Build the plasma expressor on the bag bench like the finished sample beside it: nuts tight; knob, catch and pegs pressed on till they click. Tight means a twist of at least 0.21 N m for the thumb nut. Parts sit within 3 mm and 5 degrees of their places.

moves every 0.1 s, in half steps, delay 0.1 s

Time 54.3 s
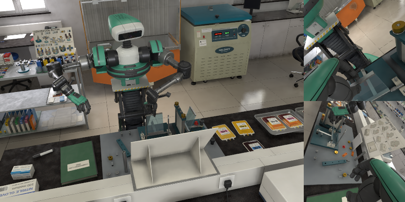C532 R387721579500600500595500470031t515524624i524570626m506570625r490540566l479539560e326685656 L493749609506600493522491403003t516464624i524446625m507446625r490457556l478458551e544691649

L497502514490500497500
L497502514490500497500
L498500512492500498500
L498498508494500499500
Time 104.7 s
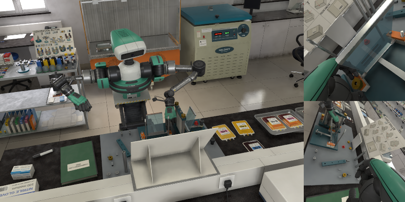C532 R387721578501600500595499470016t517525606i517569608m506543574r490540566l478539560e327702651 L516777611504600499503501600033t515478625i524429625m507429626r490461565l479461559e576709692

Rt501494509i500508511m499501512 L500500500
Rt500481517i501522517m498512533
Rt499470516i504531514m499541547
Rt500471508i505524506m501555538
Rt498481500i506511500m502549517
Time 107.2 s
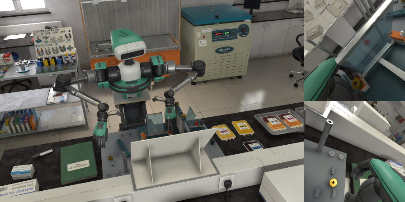C532 R417768557501600501477501403039t515520624i524574625m506574625r490540566l479539559e350695621 L516777611504600499503501600033t515478625i524429625m507429626r490460566l479461559e576709692

R525572482500544500500
R514560489500528500500
R506544497500514500500e532518483
R501524498e515506492
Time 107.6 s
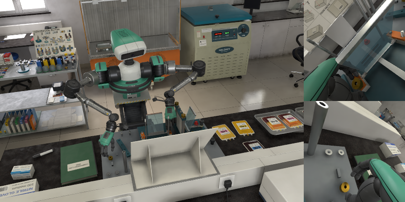C532 R422783554501600501448501415041t515519624i524575625m506575625r490540566l479539560e365700611 L516777611504600499503501600033t515478625i524429625m507429626r490460566l479461559e576709692

hold
hold
hold
hold
R499512502499500502500
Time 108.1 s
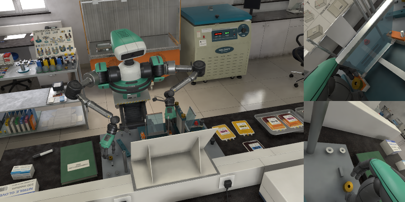C532 R422786553501600500446501416041t515519624i524575625m506575625r490540566l479539560e367701610 L516777611504600499503501600033t515478625i524429625m507429626r490460566l479461559e576709693

R499526502
R499532502
R499526502t500503500i500497500m500498500
R499514502t500505500i500495500m500495500
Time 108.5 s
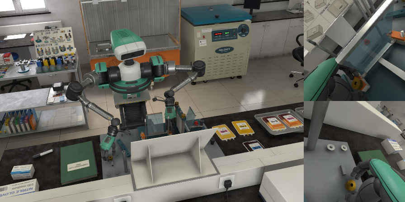C532 R422791553500600500446500416041t515519624i524575625m506575625r490540566l479539560e368703610 L516777611504600499503501600033t515478625i524429625m507429626r490460566l479461559e576709693

Rt500505500i500495500
Rt500505500i500495500m500495500
R500500500t500504500i500495500m500495500
Rt500504500i500495500m500495500
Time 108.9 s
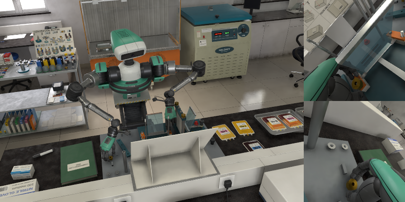C532 R422792554500600500446500416029t515525624i524569625m506569625r490540566l479539560e368704610 L516777611504600499503501600033t515478625i524429625m507429626r490460566l479461559e576709693

Rt500504500i500495500m500495500
Rt499504500i500495500m500495500
Rt500499500i500500499m500495500
Rt500503499i500498499m500499499
